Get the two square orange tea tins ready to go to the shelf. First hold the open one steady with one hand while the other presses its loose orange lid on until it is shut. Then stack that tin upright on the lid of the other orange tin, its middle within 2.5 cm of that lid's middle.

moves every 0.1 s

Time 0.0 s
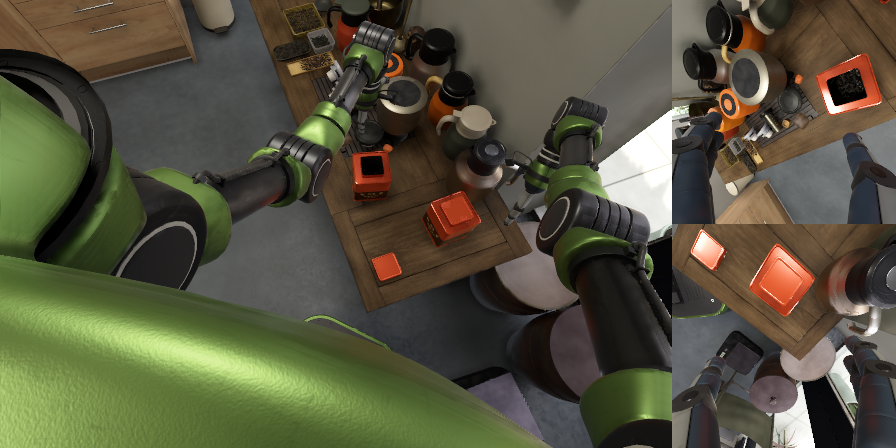C568 R617700345500600500544500590126t500425646i512574647m488574647e589613287 L527691411521588543461548421126t500575645i512426647m488426647e484629323

R499498497 L499499499
Lt500502499i500498499m500498499
Lt500510495i500490495m500490495
Lt500520488i500480489m500480489
Lt500524484i500476485m500476485
Lt500518486i500481486m500481486
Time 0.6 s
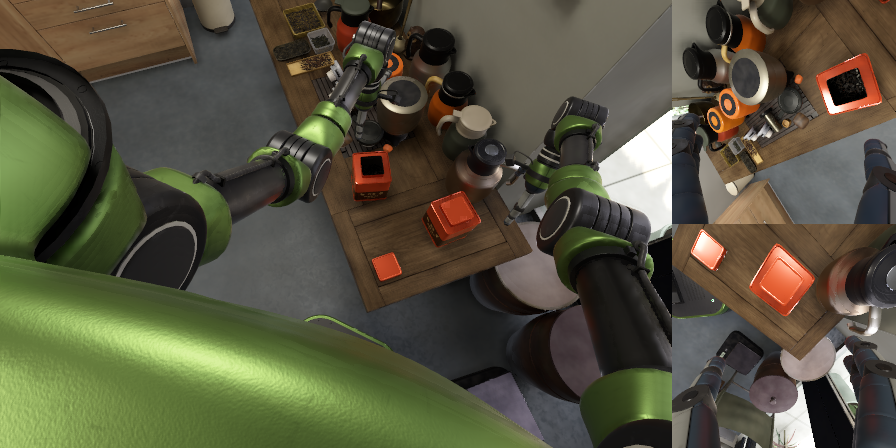C568 R618699345500600500544500590126t500425646i512574647m488574647e589613287 L527691412521588543461548421126t500597633i512405635m488405635e484629323

hold
Lt500504496
hold
Rt500501500i500499500m500499500 Lt500499501i500501501m500501501
R494501501502502499500t500509500i500495500m500495500 L498501496499498498500t500494504i500506504m500506504
R486506506504506498500t500505500 L494505493498496494500
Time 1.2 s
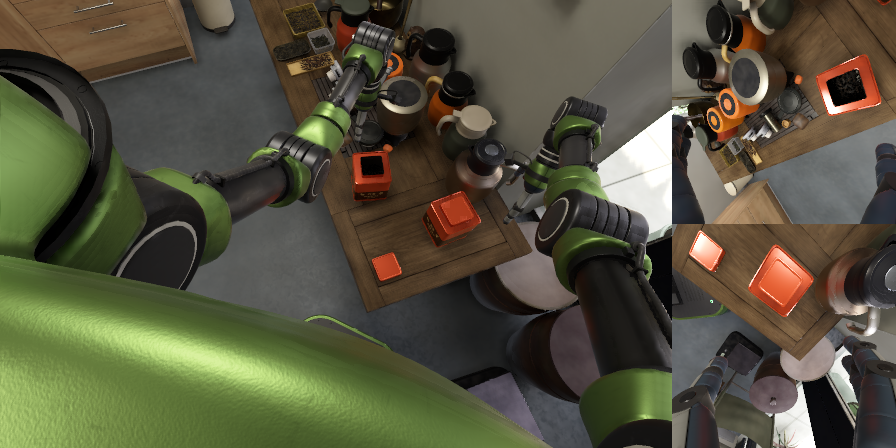C568 R617700345501600501545499589123t500430646i512570647m488570647e589614287 L527692411522588543463548420126t500599630i512402632m488402632e483629323

R477510509506509497500t500504500i500496500m500496500 L490508489496493490500t500495504i500505503m500505503
R470512511508512497500t500503500i500496500m500496500 L487510486495490486500t500495503i500505502m500505502
R464511510509514497500i500496500m500496500 L487509485495489484500t500495503i500504502m500504502
R460510507510516498500t500503501i500498501m500498501 L487509484495489484500i500503502m500503502
R457507502510516500500t500515502i500490502m500490502 L487507484494489484500i500503502m500503502
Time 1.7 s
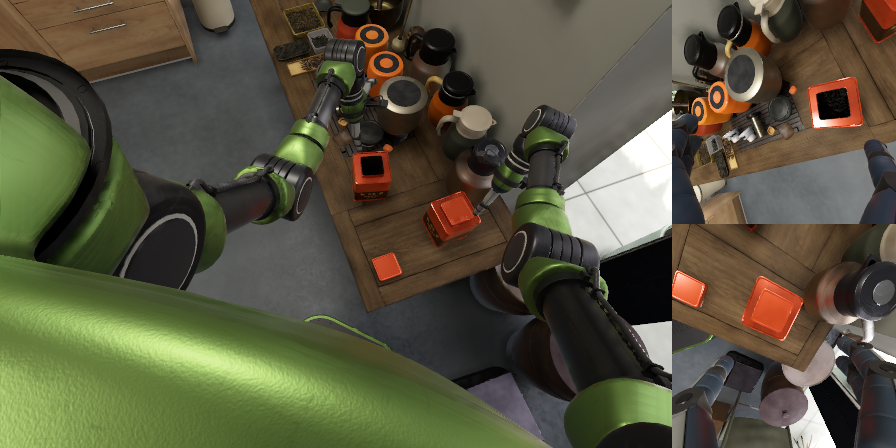C568 R602705351507599513562486577113t500435646i512565647m488565647e580626279 L522696405534585540487547413126t500592634i512409635m488409635e476636317

R454504498510516501500t500504501i500497501m500497501 L488505483494489484500t500494504i500507504m500507504
R452500493509516503500t500512501i500490501m500490501 L489502483494489483500t500500501i500501500m500501500
R452497487508515504500t500493498i500505498m500505498 L489500482494489483500t500501500i500498499m500498499
R452493483507514505500i500505498m500505498 L488498482494489483500i500497498m500497498
R453491479506513506500t500491498i500506498m500506498 L489496482495489484500
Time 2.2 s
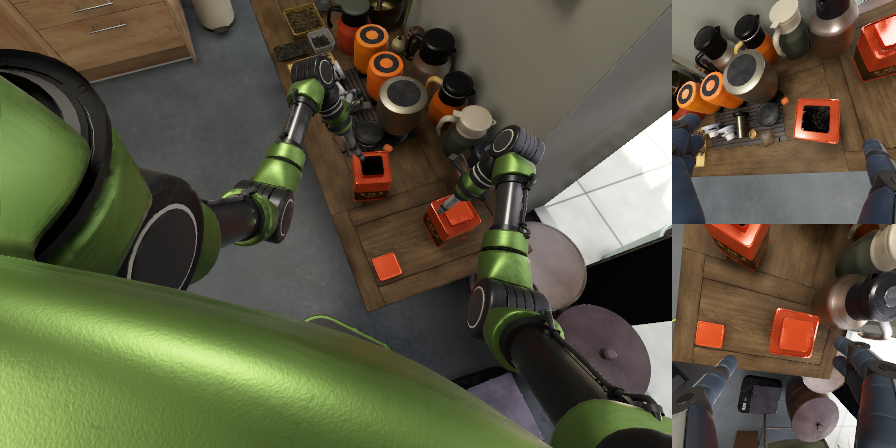C568 R580704347507597524580480557108t500438646i512563647m488563647e568641262 L517697398548578539514538408126t500591635i512410636m488410636e467642309

R455488476505512507500 L489494482495489483500
R456486473504511508500 L490491482495490483500
R459483471503510508500 L490489481494490483500
R461482469502509508500 L490487481495490483500
R463481468502508508500 L489486480495490482500
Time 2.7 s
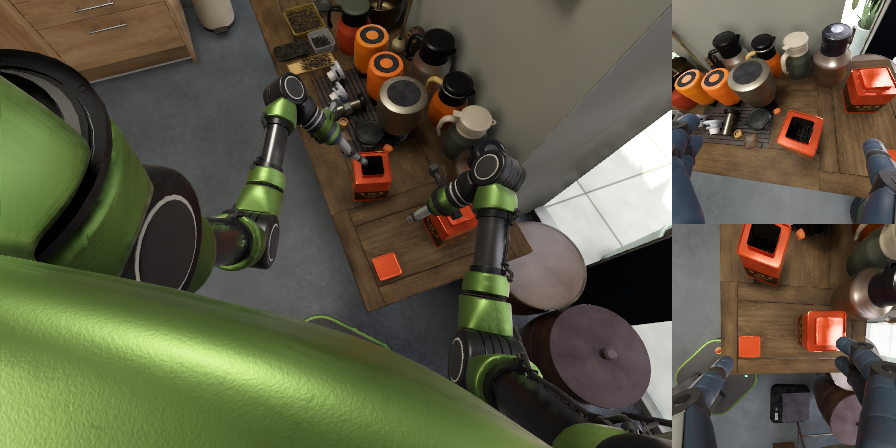C568 R561697335500596528590487542112t500435646i512564647m488564647e561650244 L513692390561567542538523410126t500592635i512410636m488410636e461648298

R465480467501507508500 L489483480495491482500
R468480467501506508500 L490482480495491483500
R471480468500505507500 L490481481496492484500
R476482471500504507500 L491482483496493485500
R480484475500503506500 L492483485497494487500
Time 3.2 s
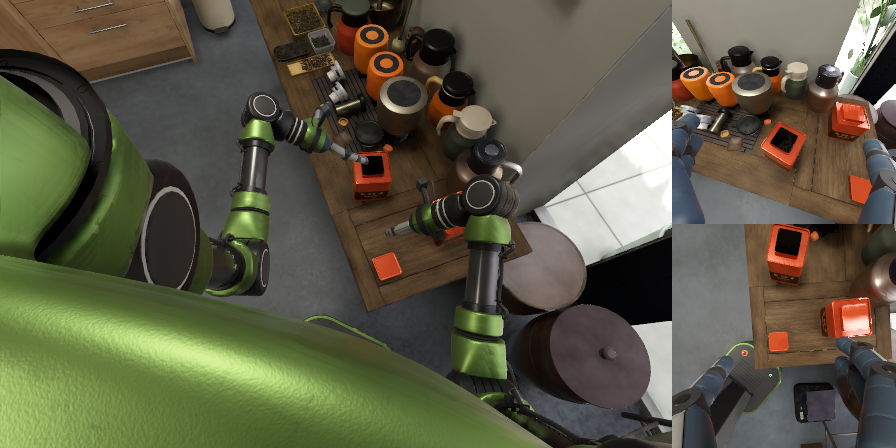C568 R547689322492595530594497534112t500435646i512564647m488564647e557653228 L508684383570554547553504415126t500592635i512410636m488410636e457651286

R486489482 L495488489498496491500
R493494490499501502500
hold
hold
hold
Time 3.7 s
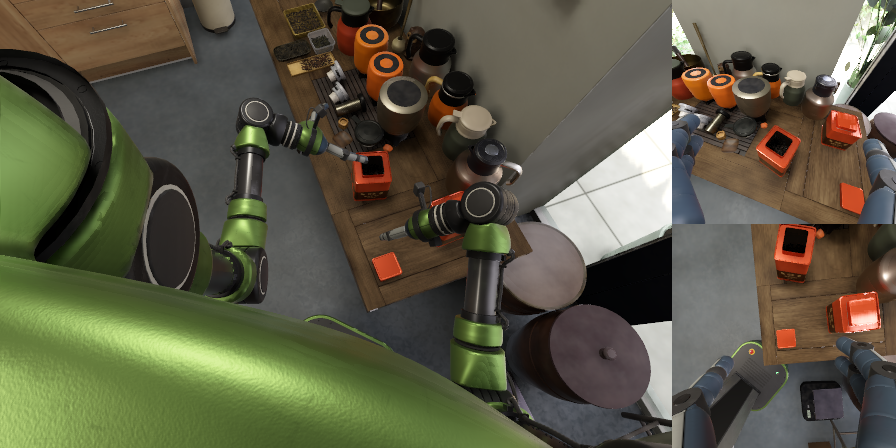C568 R544687318490595529595500533112t500435646i512564647m488564647e557653224 L507682381572550548555500417126t500592635i512410636m488410636e457652282

hold
hold
L500498498
R500499498 L500498497
R500499498 L500498497
R500499498
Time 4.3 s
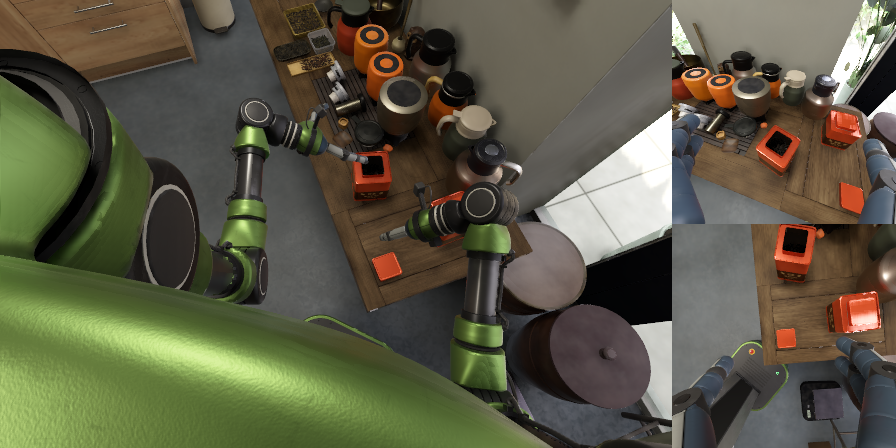C568 R544686318490595529595500533112t500435646i512564647m488564647e557653224 L507681380572550548555500417126t500592635i512410636m488410636e457652282

hold
hold
R500500499 L500500499
R500503499e500504500 L500503499e500504501
R500508499e500509500 L500508499e500509500
R500514499e500515500 L500513499e500515500
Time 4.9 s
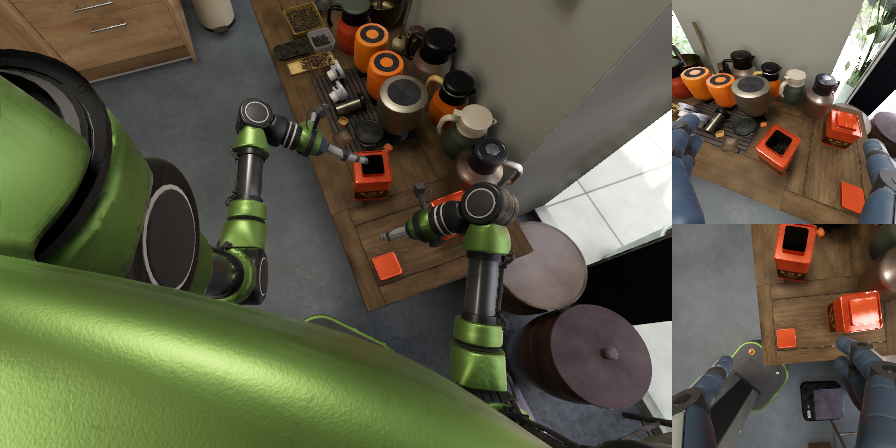C568 R544687318490595529595500533112t500435646i512564647m488564647e557653224 L507682380572550548555500417126t500592635i512410636m488410636e457651282

R500518499e500519500 L500518499e500519500
R500523499e500522500 L500522499e500522500
R500527499e500524499 L500527499e500524500
R500530499e500525499 L500529499e500525500
R500527499e500525499 L500527498e500525500
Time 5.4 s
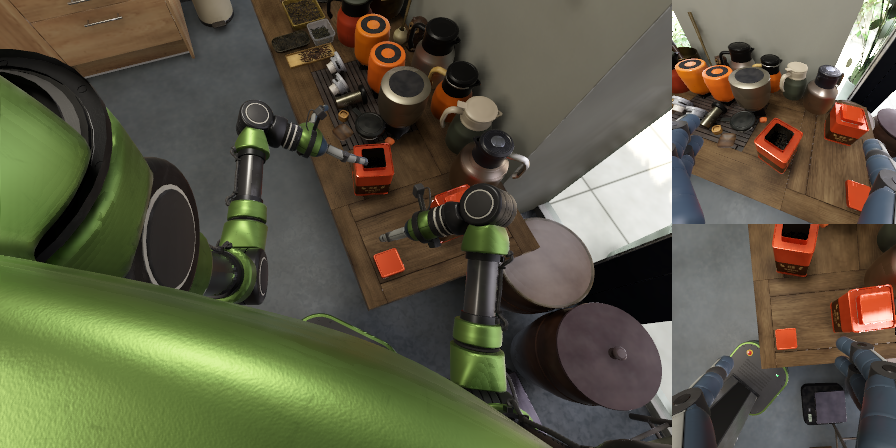C568 R544688318490595529595500532112t500435646i512564647m488564647e556652224 L507683380572550548555500417126t500592635i512410636m488410636e457651282

R500526498e500525500 L500526498e500525500
R500524498e500525500 L500525499e500525500
R500525499e500525500 L500525499e500525501
R500523499e500525501 L500523499e500525501
R500524499e500525501 L500523499e500525501
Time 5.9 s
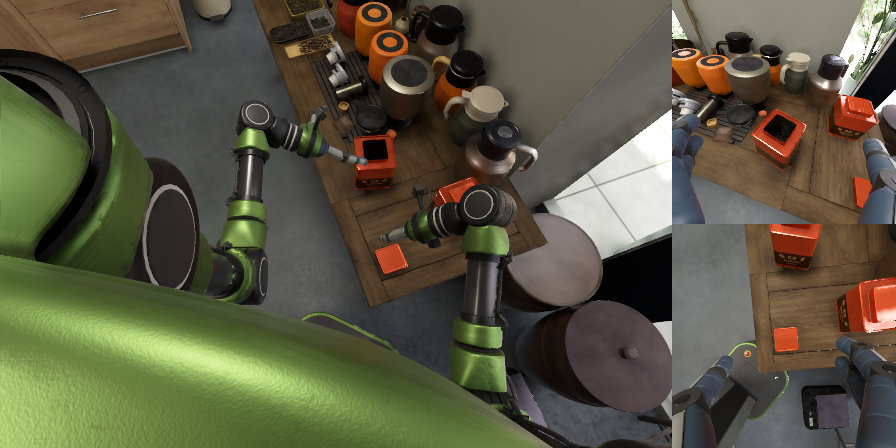C568 R544688318490595529595500533112t500435646i512564647m488564647e556652224 L507683380572550548555500417126t500592635i512410636m488410636e457651282

R500524499e500525500 L500524499e500525501
R500524499e500525500 L500524499e500525501
R500525499e500525500 L500524499e500525500
R500524499e500525500 L500523499e500525500
R500524499e500525500 L501524499e500525500
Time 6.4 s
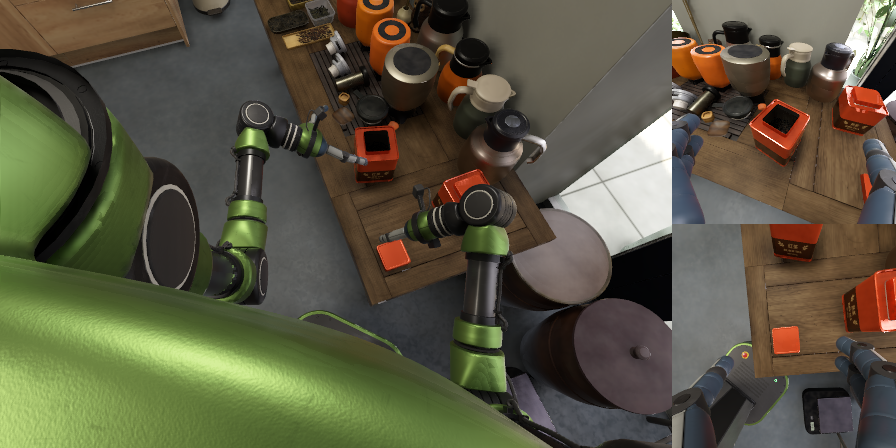C568 R544688318490595529595500533112t500435646i512564647m488564647e556652224 L507683380572550548555500417126t500592635i512410636m488410636e457651282

R500523499e500525501 L501524499e500525500
R500524499e500525500 L500524499e500525500
R500525499e500525500 L500524499e500525500
R500525499e500525500 L500524499e500525500
R500524499e500525500 L500524499e500525500
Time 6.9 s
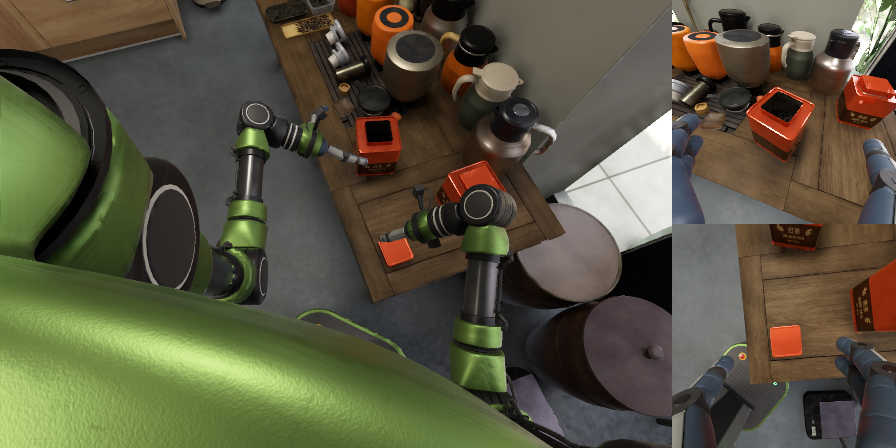C568 R544688318490595529595500533112t500435646i512564647m488564647e556652224 L507683380572550548555500417126t500592635i512410636m488410636e457651282

R500523499e500525501 L500524499e500525500
R500524499e500525500 L500524499e500525500
R500524499e500525500 L500524499e500525500
R500525499e500525500 L500524499e500525500
R500525499e500525500 L500524499e500525500
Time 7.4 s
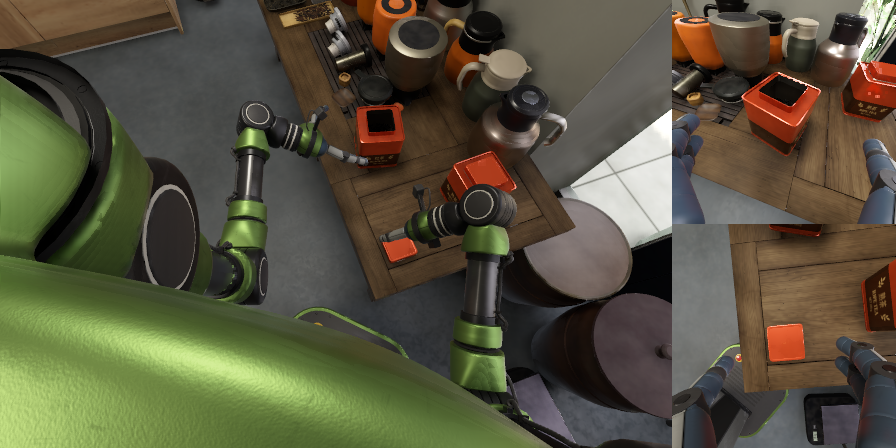C568 R544688318490595529595500533112t500435646i512564647m488564647e556652224 L507683380572550548555500417126t500592635i512410636m488410636e457651282

R500525499e500525500 L500524499e500525501
R500522499e500525501 L500522499e500525500
R500518499e500525502 L500518499e500525500
R500513500e500520502 L500513499e500520500
R500508500e500512501 L500508499e500512500
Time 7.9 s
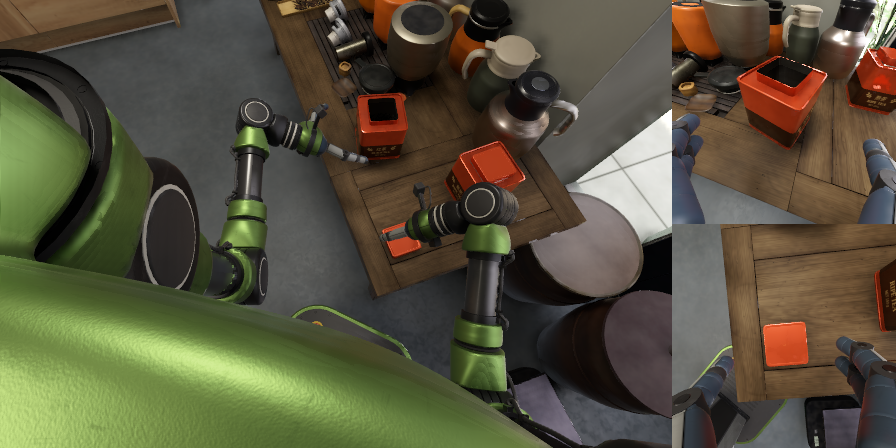C568 R544686318490595529595500533112t500435646i512564647m488564647e556653224 L507681380572550548555500417126t500592635i512410636m488410636e457652282

hold
hold
hold
R500513500t500505500i500495500m500495500
R500525502
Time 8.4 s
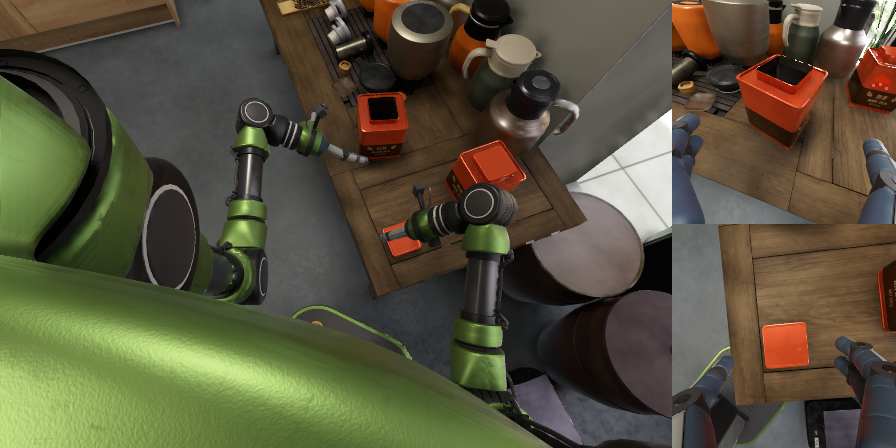C568 R544689318490595529595500532107t500438646i512561647m488561647e557653224 L507681380572550548555500417126t500592635i512410636m488410636e457652282

R500536502i500495500m500495500
R500539502501500501500t500502500
R500538501t500512501i500490501m500490501
R500533501t500504501i500496501m500496501
R500525500t500512501i500490501m500490501
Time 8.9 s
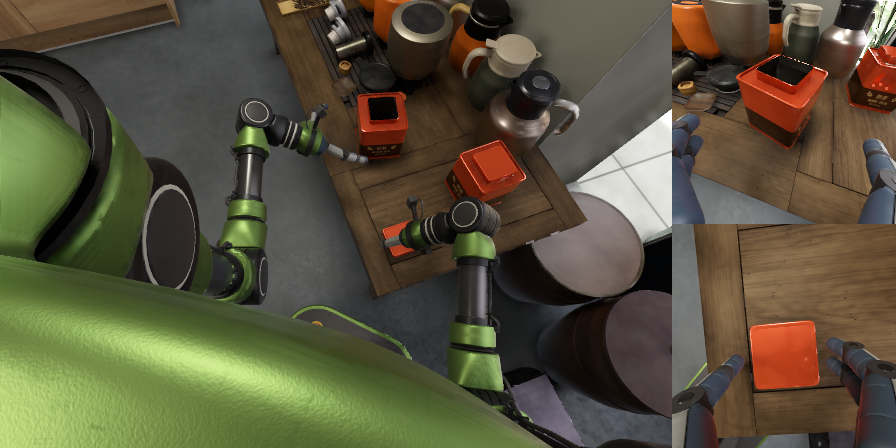C568 R544705320489595529595501533090t500447647i512553647m488553647e556653223 L507681380572550548555500417126t500592635i512410636m488410636e457652282

R500517499t500501499i500498499m500498499
R500510499t500508499i500490499m500490499
R501506499t500508499i500490499m500490499
Rt500510499i500488500m500488500
Rt500510499i500493500m500492500
Rt500523497i500483499m500483499
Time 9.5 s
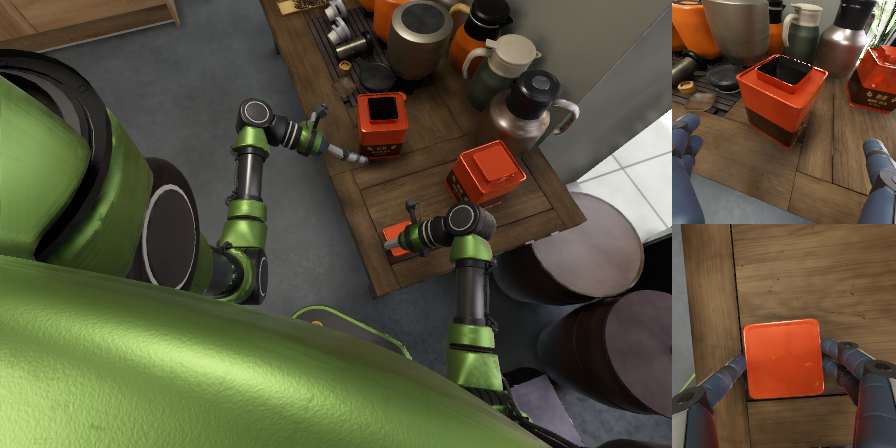C568 R545709320490595530595500533077t500452645i512546647m488547646e556653223 L507681380572550548555500417126t500592635i512410636m488410636e457652282

Rt500534493i500475497m500474497
Rt500533494
Rt500534493i500471496m500471496
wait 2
R499487500 Lt500493505i500503503m500503503
R499472504
R497458516500501501500 Lt500494504i500504503m500504503
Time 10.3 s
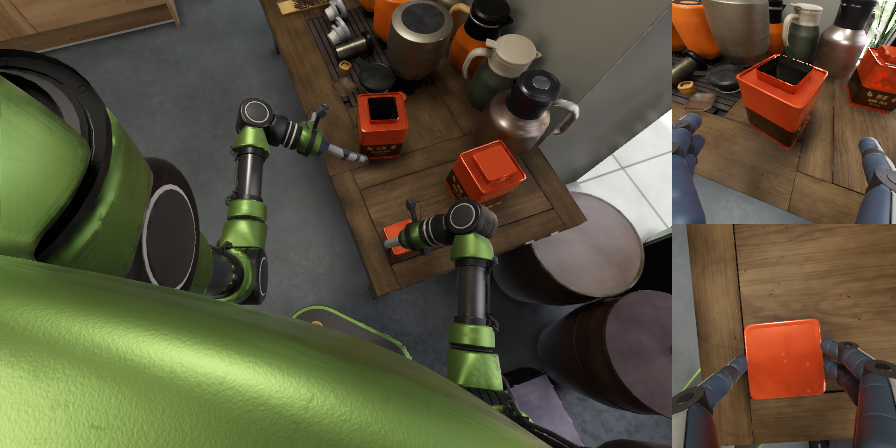C568 R544707320490595529595500533075t500454645i512546646m488547646e556653224 L507681380572550548555500417126t500588637i512411637m488411637e457652282

R496454528501503501500 Li500506504m500506504
R494454538501504501500 Lt500494503i500505502m500505502
R493456542501504502500 Lt500499500i500503502m500503502
R493457544501504502500 Lt500495502i500503501m500503501
R493458544501505502500 Lt500490504i500507503m500507503
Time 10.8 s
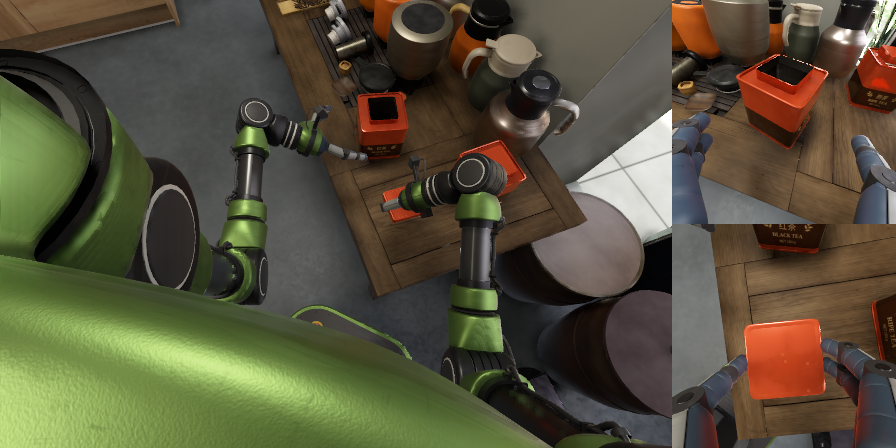C568 R542685337489594531596502527075t500454645i512546646m488547646e558651240 L507681380572550548555500417126t500582641i512417641m488417641e457652282

R493458545501505502500 Lt500484507i500511505m500511505
R493459545501505502500 Lt500485506i500513506m500513506
R493463548502505501500 Lt500511495i500495498m500494498
R493467550502505501500 L501499499500499500500t500516493
R492473553502505502500 L505499497500495500500i500490496m500490496
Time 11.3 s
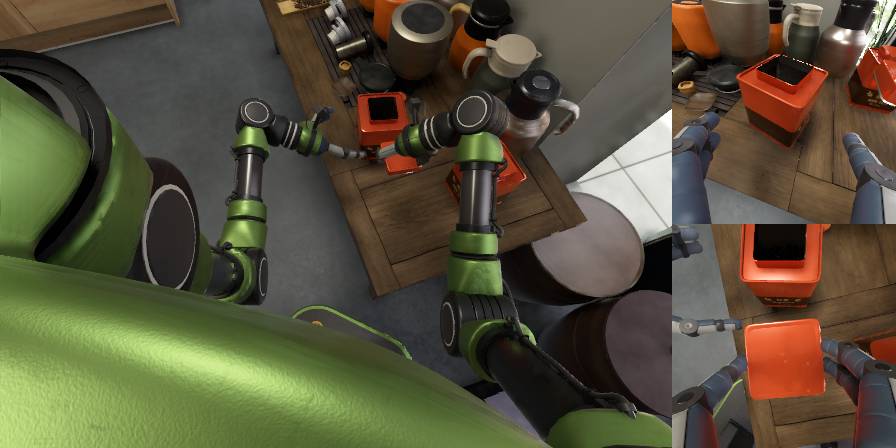C568 R539667359490594533598503520075t500454645i512546646m488547646e558643261 L507681380572550548555500417126t500579643i512422643m488421643e457652282

R491479555502506502500 L511499494500489500500
R491487557502506502500 L516500492500484500500
R492493557502506502500 L518499490501481499500
R493497553502506502500 L519499489501480499500
R493500547502505501500 L519499489500480499500
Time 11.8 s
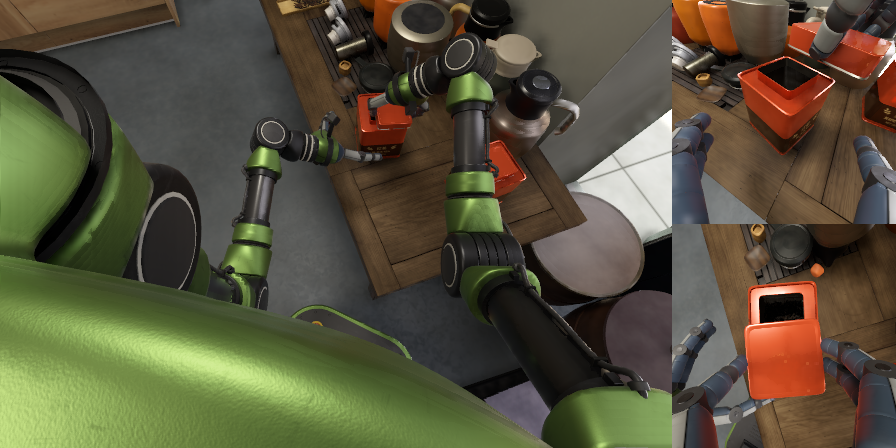C568 R535662385490593535599507511075t500454645i512546646m488547646e557629282 L514682377559550564573500432126t500584640i512417641m488417642e457653268

R495505535502504501500 L519499490500479500500
R497509524502503500500 L520499490501479500500
R499509512 L520499490501479500500
L520499489500480500500
L520499490500480500500
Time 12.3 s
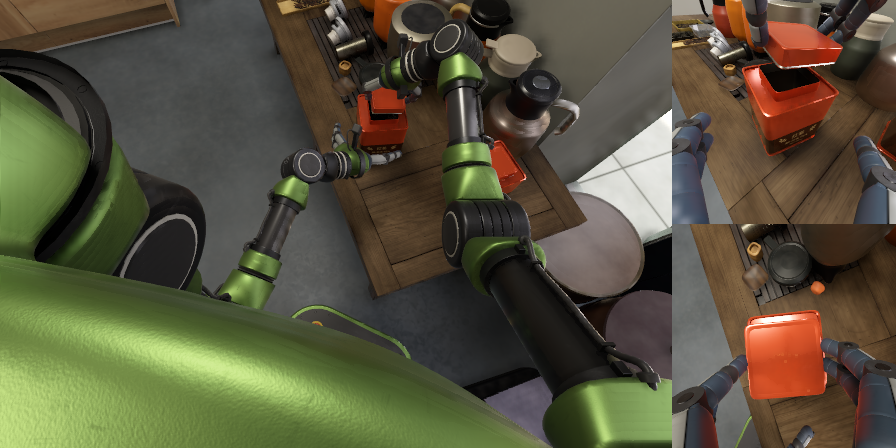C568 R533665396491592537600507507075t500454645i512546646m488547646e556621290 L522682374534551579592500460126t500584640i512417641m488417642e453653257

L520499490501480500500
L520499491501479499500
L520499491501480499500
R500499499 L519498491501482499500
L518498492501483499500
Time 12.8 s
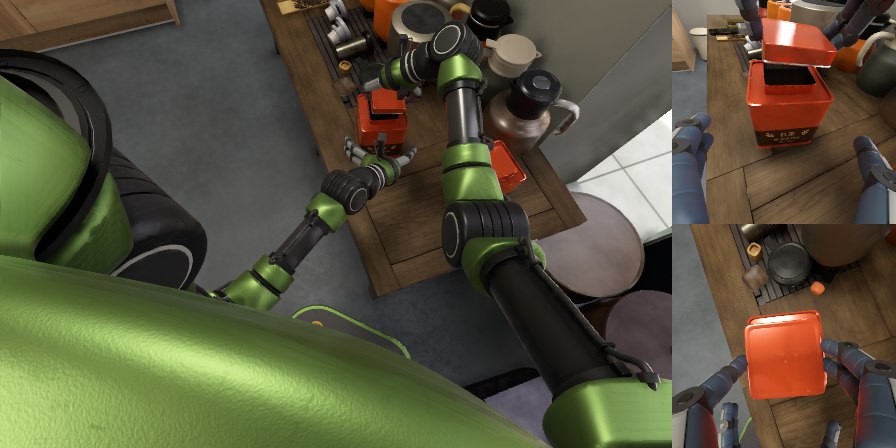C568 R533665396491592538600507507075t500454645i512546646m488547646e556621290 L530682370508550586600500490126t500584640i512417641m488417642e450653260

L515499493500485500500
L512498495500488499500
L507498496500492499500
hold
hold
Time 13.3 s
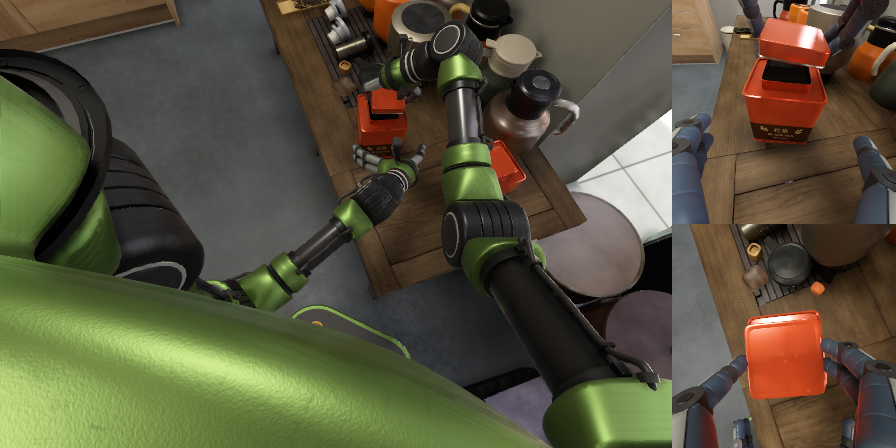C568 R533665396491592538600507507075t500454645i512546646m488547646e556621290 L534681368494550586600499507126t500584640i512417641m488417642e453653264

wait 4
L500500500
hold
L500499500
hold
hold
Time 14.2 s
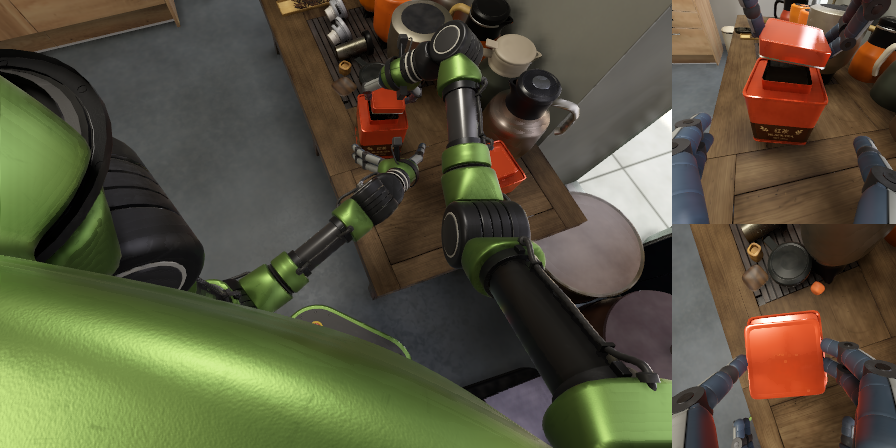C568 R533665396491592538600507507075t500454645i512546646m488547646e556621290 L534681369494550586600499507126t500584640i512417641m488417642e453653264

R500506499 L499505509t500498501i500502501m500503501
R500513499 L498511520t500489505i500510504m500511504
R500517499 L497517529500500501500t500498501i500503501m500503501
R500514499 L498519532t500488505i500510504m500510504
R500508499 L498518531t500500501i500500501m500499501
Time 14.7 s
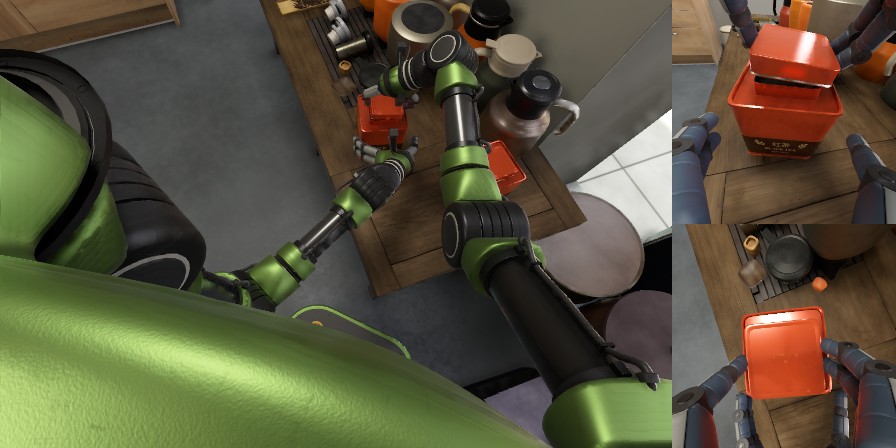C568 R533670396491592537600507507075t500454645i512546646m488547646e556621289 L534688379494550586600500507126t500575644i512425645m488425645e458653268

L497515527t500503499i500497499m500497499
L498511521i500495498
L499508515t500492502i500509502m500508502
L499505509i500510503
L500502504t500491502
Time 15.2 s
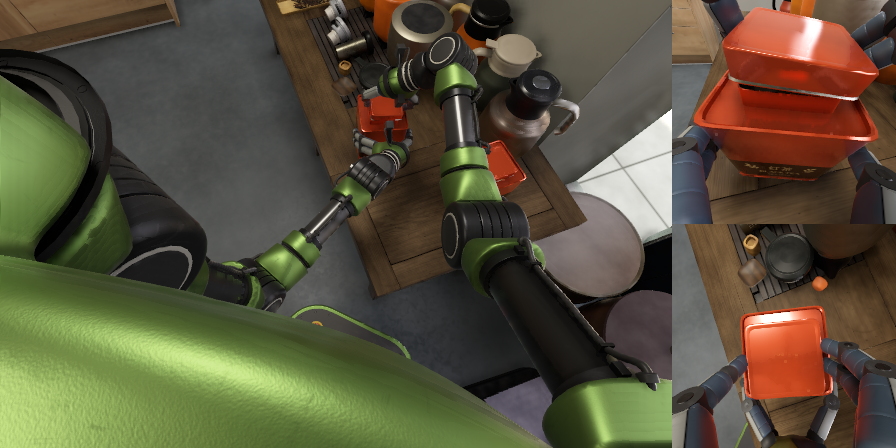C568 R533671396491592538600507507075t500454645i512546646m488547646e556621289 L533692388494550586600500507124t500571645i512430646m488430646e462653273

Lt500490501i500511501m500512501
Lt500501500i500501500m500512500
Lm500501500
Lt500486503i500509502m500507502
Lt500468504i500521504m500516504
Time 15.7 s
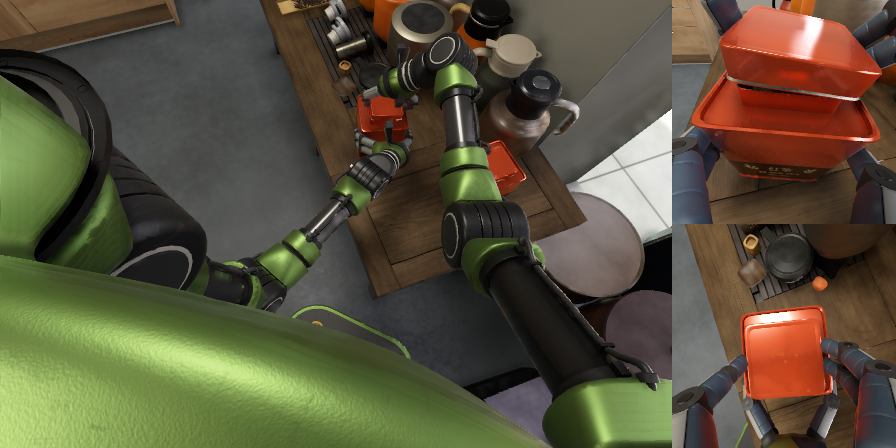C568 R533671396491592538600507507075t500454645i512546646m488547646e556621289 L533693388494550586600500507116t500567646i512433646m488434647e463653274

Lt500459502i500529504m500527504
Lt500465502i500530504m500529504
Li500531503m500530503
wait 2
R499501499
R498503499501501500500
R498504499
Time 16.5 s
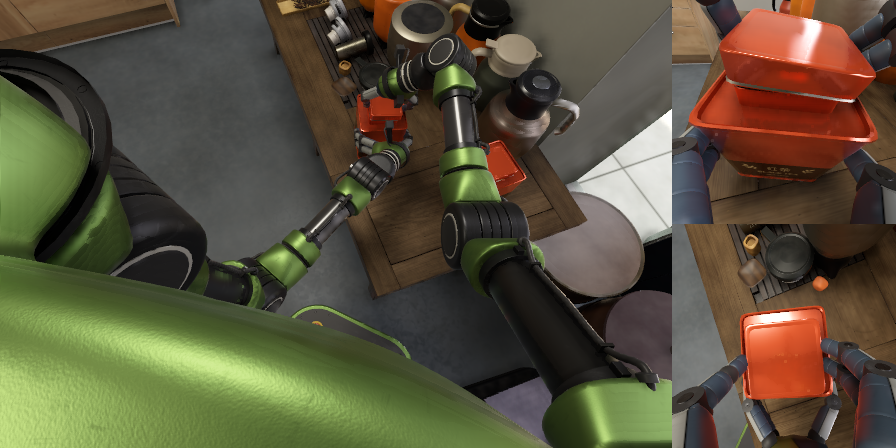C568 R533672396492592538600507506075t500454645i512546646m488547646e555621289 L533693388494550586600500507113t500564646i512433646m488434647e463653274

R498504499
R497502502
R495501503
R496501503498500499500
R497503501497500497500
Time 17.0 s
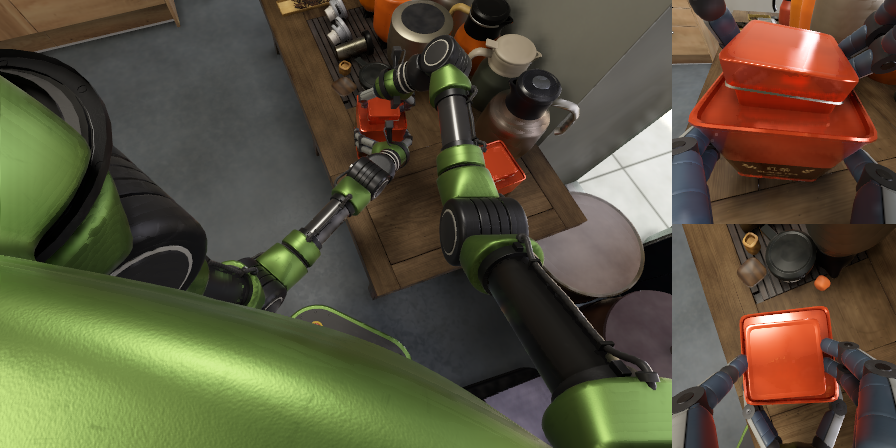C568 R531673397493593537600506506075t500454645i512547646m488547646e555620290 L533693388494550586600500507113t500563646i512433646m488434647e462653274

R498505500496500495500
R499507499495500494500
R500506499
hold
hold
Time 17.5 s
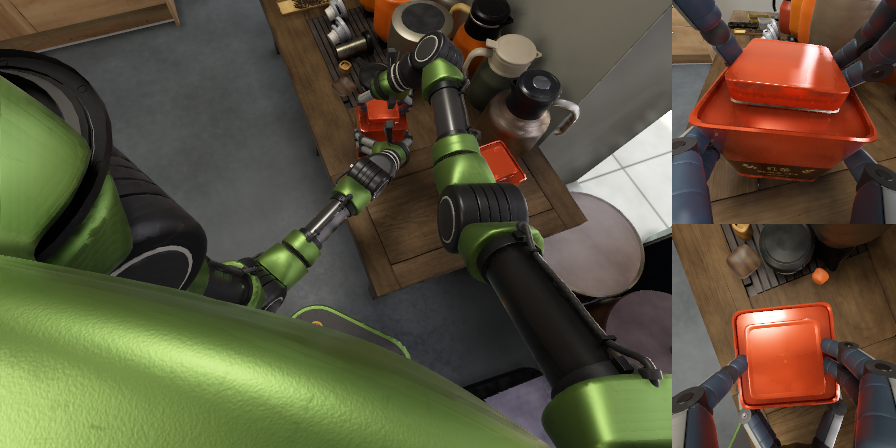C568 R531676397498595532600500506075t500454645i512547646m488547646e553615294 L533693388494550586600500507113t500563646i512433646m488434647e463653274

hold
R500498498
hold
L500499499
R500500499
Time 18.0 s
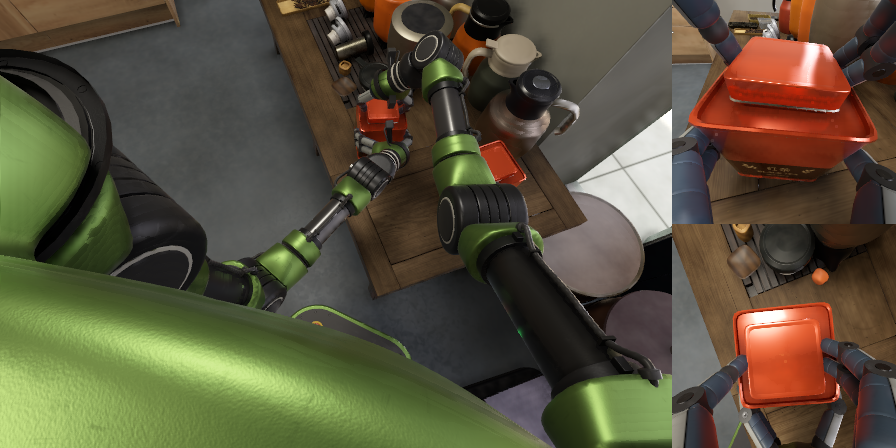C568 R531676397498595532600500505075t500454645i512547646m488547646e553616294 L533693388494550586600500507113t500564646i512433646m488434647e463653274

R500503499
R500506499
R500509498
R500512498
R500515498
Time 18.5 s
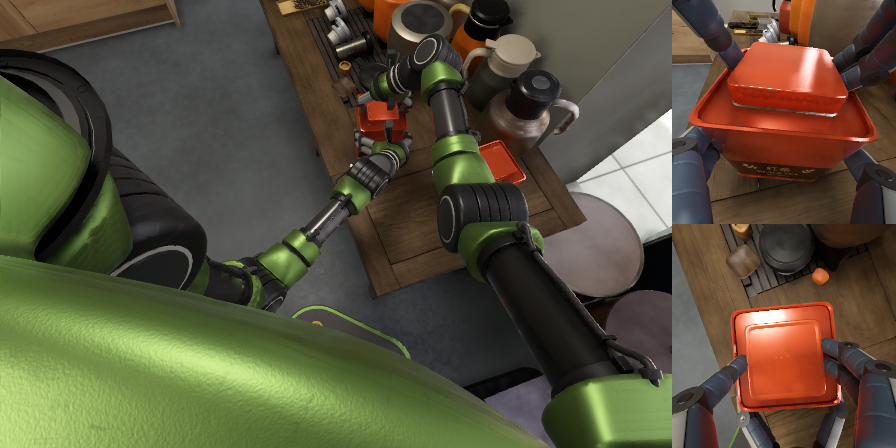C568 R531677398499594533600500506075t500454645i512547646m488547646e553615295 L533693389494550586600500507113t500564646i512433646m488434647e463653275

R500518498499500500500 Lt500468502i500532504
R500519498
R500520498
hold
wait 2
R501514498 Lt500484502i500516503m500515503
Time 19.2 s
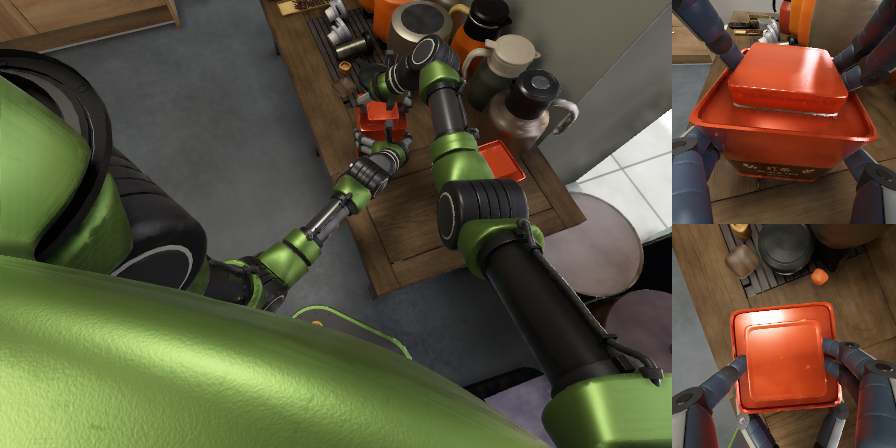C568 R531678399500594533600498505075t500455644i512547646m488547645e553614296 L533693390494550586600500507113t500564646i512433646m488434647e463653276

R501509498t500525496i500478498m500478499 Lt500499500i500500501m500500501
R501505498t500509499i500492500m500493500 Lt500501500i500499500m500498500
R500501498t500499500i500501500m500501500 L501498498t500502500i500498500m500497500
R500500498502500501500t500498500i500502500m500502500 L501494490t500503501i500498501m500497500
R500499498505500501500t500497500i500503500m500503500 L501488480501501500500t500507501i500494500m500493499
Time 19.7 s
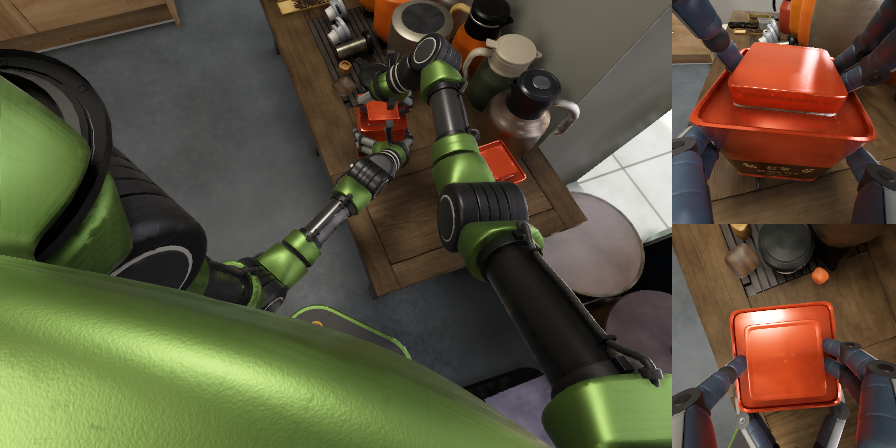C568 R531677397499594533600499505080t500452644i512549646m488549645e553615294 L533692387494550586600500507121t500568646i512429646m488430647e462653273

R500498497507500501500t500497500i500504500m500504500 L498481468501504500500t500518494i500485494m500486494
R500497497507499501500t500487501i500511500m500512501 L493477461500508500500t500514494i500489495m500489495
R501497497508499501500t500482501i500517501m500520501 L485477462500513500500i500494496
R501497498508500501500t500481501i500520500m500516501 L480481468500517500500i500499499
R501498498508500501500t500487500i500512499m500511500 L478485476500518500500
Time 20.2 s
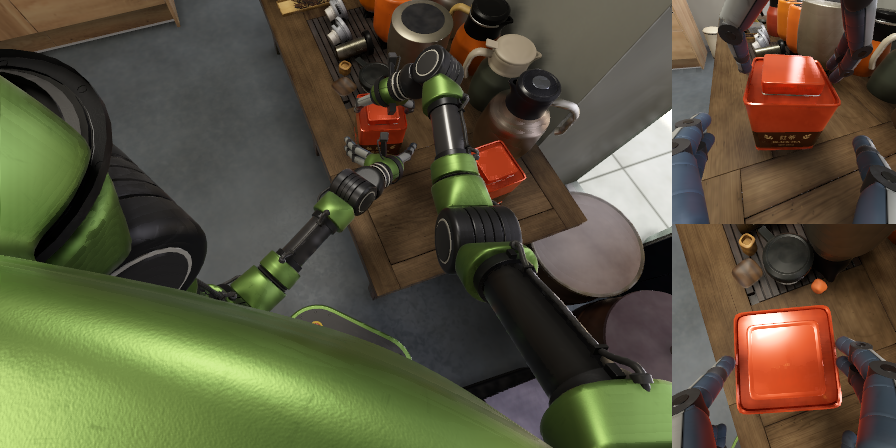C568 R531676397498590543600500506116t500434645i512567647m488568646e553623288 L529683372506550586600500493126t500584640i512417641m488418642e451653260

R500497498507500501500t500493500i500505499 L479487482500518500500
R501497498507500501500i500501500 L482489486501516500500
R501497498507500501500t500497500i500502500m500502500 L486491489501513500500
L492494493501508500500
hold
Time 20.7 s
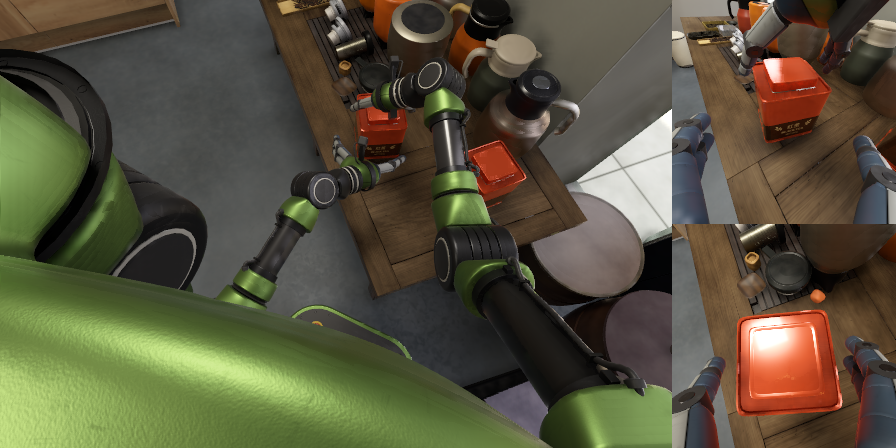C568 R532675397496585552600500506126t500425645i512573646m488573646e554628282 L521679366526550583595500470126t500584640i512417641m488418642e447651250

R500499500501500500500
R500501499 L500500499500500500500
R500510499
R500519498
R500523499
